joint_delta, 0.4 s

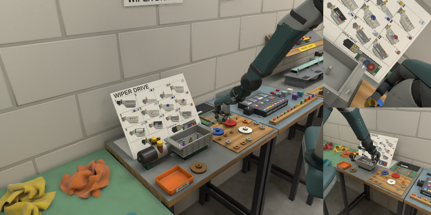R joints -62 35 114 -6 5, 305 498 970, -4 3 -100, 53 85 0, 3, tips 15 35 124, 16 61 125, 7 44 63. Torso joints 721. Base. Camera -648 315 1472, 82 40 -41, 43 -90 -4

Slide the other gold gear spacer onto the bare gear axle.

R417534404564503497t501511496i502490497m500500499 B500500500
